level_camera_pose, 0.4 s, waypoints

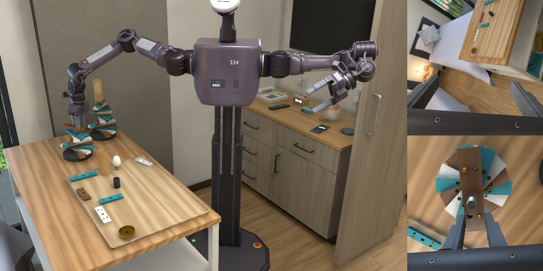R -623 770 1843, -5 100 2, 35 0 94, 29. L 394 478 1362, -86 50 -10, 39 77 51, 110. Base. Camera 951, 0 41 91, 100 0 0
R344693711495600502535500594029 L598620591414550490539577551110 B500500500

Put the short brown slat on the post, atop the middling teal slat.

R344699711495600502535500594000 L599620591414550490539577551110
